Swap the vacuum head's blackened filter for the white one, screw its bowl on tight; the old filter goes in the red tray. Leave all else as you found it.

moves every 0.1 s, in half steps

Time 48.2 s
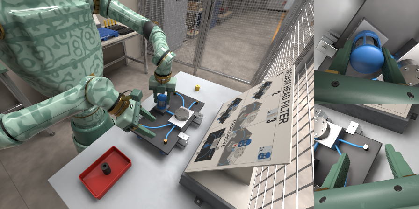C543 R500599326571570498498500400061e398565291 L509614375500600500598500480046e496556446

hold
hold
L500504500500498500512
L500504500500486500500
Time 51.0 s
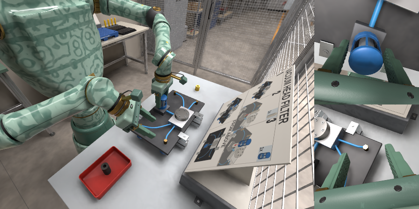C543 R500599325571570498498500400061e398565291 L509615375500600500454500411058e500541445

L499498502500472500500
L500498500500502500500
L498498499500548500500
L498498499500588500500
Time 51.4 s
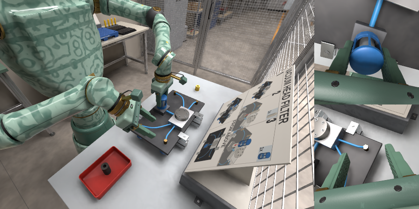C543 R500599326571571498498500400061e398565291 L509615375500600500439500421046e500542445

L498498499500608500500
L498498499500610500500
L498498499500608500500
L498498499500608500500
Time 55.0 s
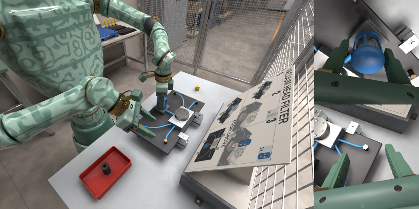C543 R500599326571570498498500400061e398565291 L509615375500600500510500599058e498551446

L499500502500398500500
L499498502500396500500e506482500
L499498502500396500500
L500498500500396500500
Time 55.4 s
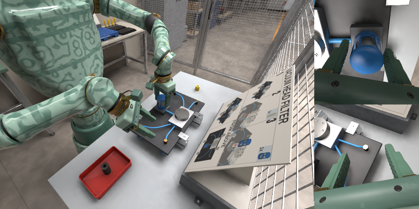C543 R500599325571570498498500400061e398565291 L509615375500600500436500577058e499548446

L497498500500396500500
L497498500499396502500
L499500502500398500500
L500500500500398500500
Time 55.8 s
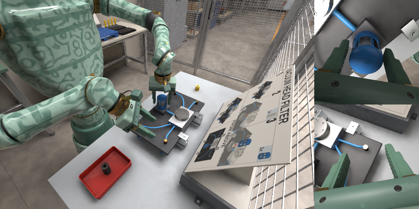C543 R500599326571570498498500400061e398565291 L509615375500600500400500499058e499546445

L500498500500396500500
L500498500500400500500
L497500500500420500500
L499498502500444500476
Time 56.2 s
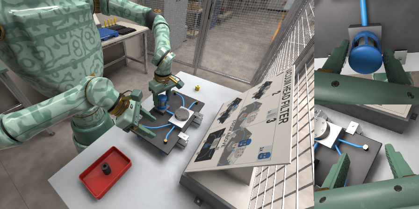C543 R500599325571570498498500400061e398565291 L508615375500600500423500437056e500543445

L499498502500472500500
L496498499499502502500
L498498499499548502500
L498498499500588500500
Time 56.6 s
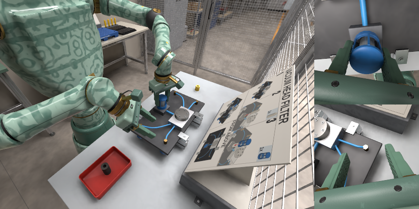C543 R500599326571571498498500400061e398565291 L509615375500600501418501443046e500543445

L498498499499608502500
L498498499499610502500
L498498499500610500500
L498498499500610500500
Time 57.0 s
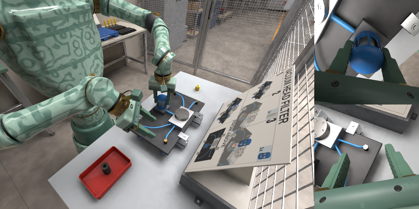C543 R500599326571570498498500400061e398565291 L509615375501600500405500532046e499547446

L498498499500608500500
L498498499500608500500
L498498499500608500500
L498498499500610500500e500504497
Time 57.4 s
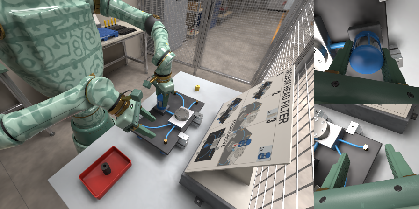C543 R500599326571571498498500400061e398565291 L509615375500600500460500591046e498550446

L498498499500608500500
L498498499501610498500
L498498499501610498500
L498498499501608498500
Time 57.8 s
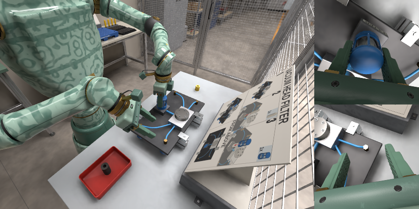C543 R500599326571570498498500400061e398565291 L509615375500600500541500591046e498552447

L498498499501608498500
L498498499501608498500
L498498499501608498500
L498496499501610498500
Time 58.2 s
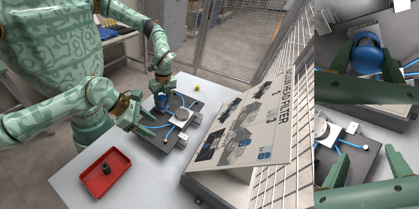C543 R500599326571571498498500400061e398565291 L509615375499600500591501541046e497554446

L498496499500610497500
L498496499500602497500
L498496499500562497500
L498496499500522497500
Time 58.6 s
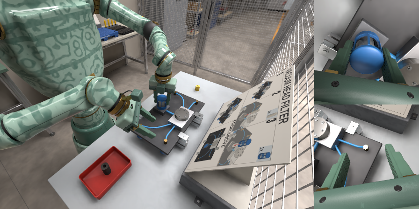C543 R500599326571571498498500400061e398565291 L509615375499600500596501473046e496556446

hold
hold
L498496499500494497512
L498496499500484497500
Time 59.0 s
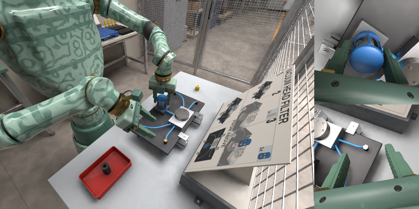C543 R500599326571571498498500400061e398565291 L509615375499600500597501475058e496556446

L498498499500450497500
L500500500500414500500
L500500500500398500500
L500498500500396500500
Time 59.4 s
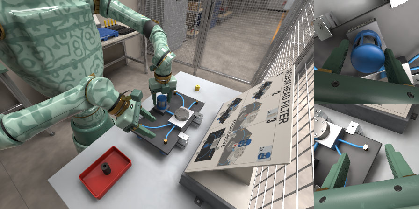C543 R500599325571571498498500400061e398565291 L509615375500600500593500538058e497555446

L499498502500396500500
L499500502500396500500
L499500502500396500500
L502498501500396500500
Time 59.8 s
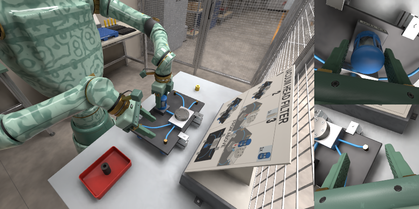C543 R500599326571570498498500400061e398565291 L509615375500600500537500593058e497552446

L500498500500396500500
L499500502500396500500
L499498502500396500500
L498498499500398500500
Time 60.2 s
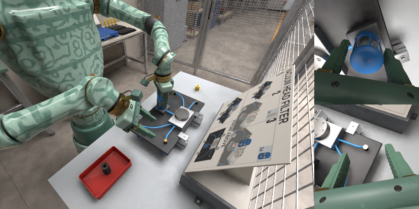C543 R500599326571570498498500400061e398565291 L509615375500600500460500592058e498550446

L498500499500396500500
L499500502500396500500
L500498503500396500500
L499498502500396500500
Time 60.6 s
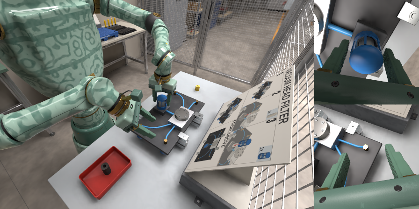C543 R500599326571570498498500400061e398565291 L509615375500600500406500535058e499548446

L498498499500396500500
L498500499500398500500
L499500502499396502500e505480497
L499498502499396502500
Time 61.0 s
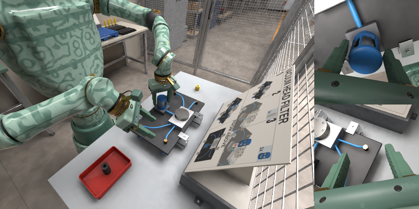C543 R500599325571570498498500400061e398566291 L509615375500600500410500457058e500544445

L499498502500398500500
L500498500500402500500
L500498500500418500500
L500498500500442500476
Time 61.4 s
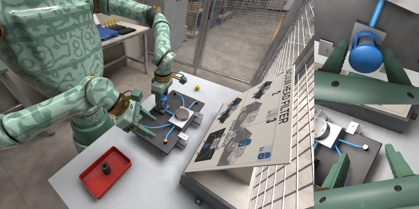C543 R500599325571570498498500400061e398565291 L509615375500600500456500410057e500541444

L499500502500472500500
L497500500499502502500
L497500500499548502500
L497500500500588500500
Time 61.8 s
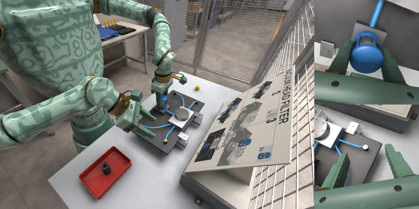C543 R500599325571571498498500400061e398565291 L509615375500600500441501419046e500541445

L497500500500606500500
L497500500500608500500
L497500500500608500500
L497500500500610500500
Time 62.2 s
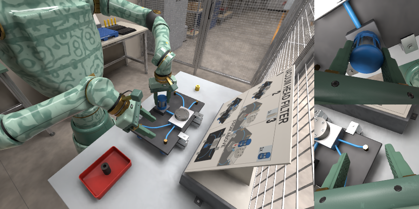C543 R500599325571571498498500400061e398565291 L509615375500600500401500488046e500545446

L498500499500610500500
L498500499500608500500
L498500499500608500500
L498500499500608500500
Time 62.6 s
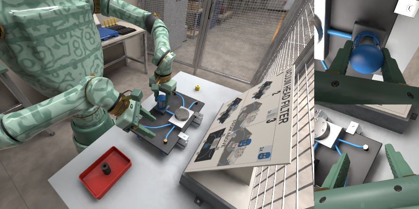C543 R500599326571570498498500400061e398565291 L509615375500600500424500565046e499548446

L498500499500608500500
L498500499501608498500
L498500499501606498500
L498500499501608498500
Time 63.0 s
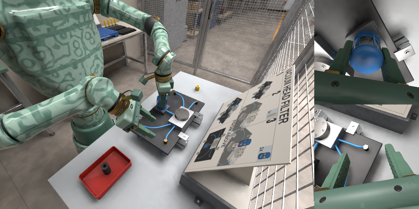C543 R500599326571571498498500400061e398565291 L509615375500600500486500599046e498551446

L498500499501608498500
L498500499501608498500
L498500499501606498500
L498500499501608498500
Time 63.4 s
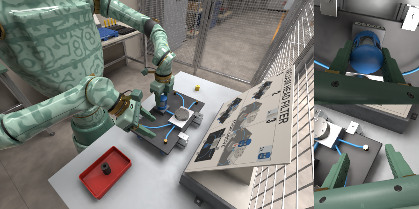C543 R500599326571571498498500400061e398565291 L509615375499600500571500571046e497553446

L498498499500608497500
L498498499500604497500
L500498497500588497500
L500498497500570497500
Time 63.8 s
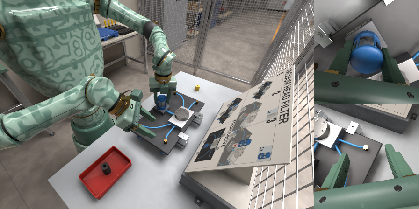C543 R500599326571570498498500400061e398565291 L509615375500600500600500507046e496556446

L500498497498552499500
L497498497498538499500
L498498499501522498500
hold
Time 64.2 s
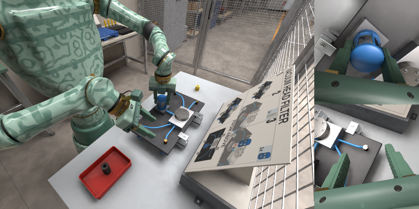C543 R500599325571571498498500400061e398565291 L509615375500600500599500486046e496556446

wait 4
L499498502
L497496503
hold
hold
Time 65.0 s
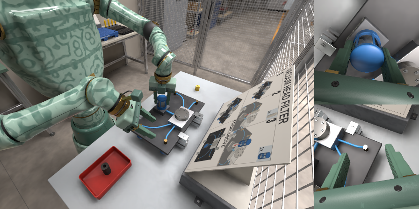C543 R500599325571571498498500400061e398566291 L509615375500600500599500486046e496556446

hold
L497496503500506500529
hold
hold
hold
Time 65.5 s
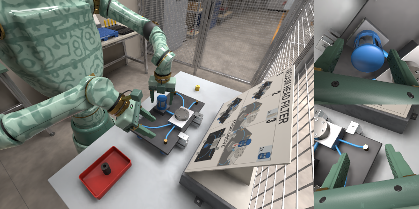C543 R500599326571570498498500400061e398565291 L508615375500600500599500484075e496556446

L500494500500502500500
L500482500
L499460502
L500438503498500499500
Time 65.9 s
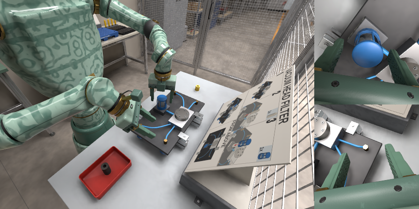C543 R500599326571570498498500400061e398566291 L508610375500600500599500483075e497554447

L506432508497500495500
L513440516492498491500
L519456527488496487500
L528474538482494481500
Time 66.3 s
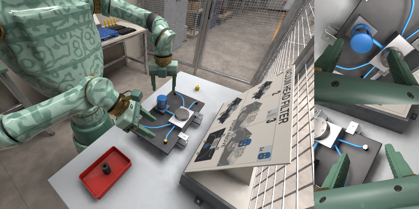C543 R500599325571570498498500400061e398565291 L511598378506600495599494485075e500548454

L535484546477492478500
L536488547474492478500
L538490548474494478500
L538490548476494476500
